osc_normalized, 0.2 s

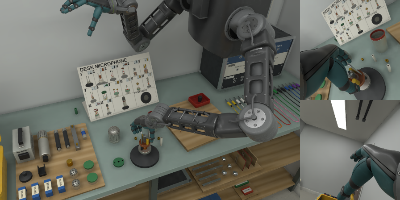R 583 -62 629, 76 30 -57, 61 -7 79, 96, tips 15 -12 123, 21 106 124, 4 106 125, -13 107 122. L 393 114 144, 0 0 -100, -29 96 0, 68, tips 15 -5 125, 21 -88 126, 4 -88 125, -12 -88 122. Base. Camera 734 885 1009, -33 -71 -62, -91 41 2

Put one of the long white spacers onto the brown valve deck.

[0.000, 0.000, 0.000, 0.000, 0.000, 0.000, -1.00, 0.000, 0.000, 0.000, 0.000, 0.000, 0.000, 0.000, 0.000, 0.000, 0.000, 0.000, 0.000, 0.000, 0.008, 0.212, 0.000, 0.000, 0.000, -0.43, 0.000, 0.000, 0.000, 0.000, 0.000, 0.000, 0.000, 0.000, 0.000, 0.000, 0.000, 0.000, 0.000, 0.000, 0.000]
